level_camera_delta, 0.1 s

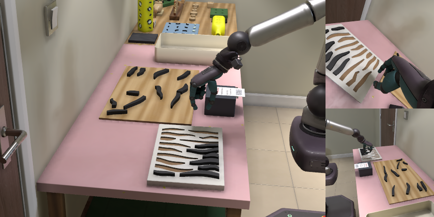R 143 670 1454, 1 100 -5, -100 0 -8, 16, tips 15 25 124, 15 68 125, 6 43 74, -10 40 66, -21 39 59. Base. Camera 774, 1 42 91, 100 -2 0

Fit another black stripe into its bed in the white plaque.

R494496574497507500501t500500500i500500500m500500500r500500500l501500500 B500500500
